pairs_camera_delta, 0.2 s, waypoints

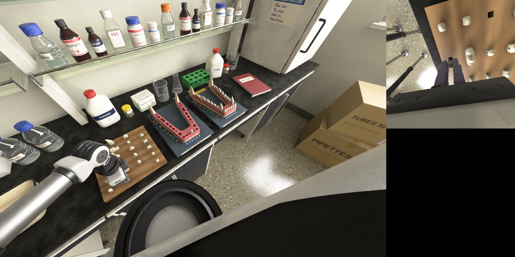R -284 207 539, 0 61 79, -61 -63 48, 12. Base. Camera 609, 0 -61 -79

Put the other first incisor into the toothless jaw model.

position x=+8 y=-28 z=-26 grip=-3 | base forward=+0 left=+0 turn_left=+0.0
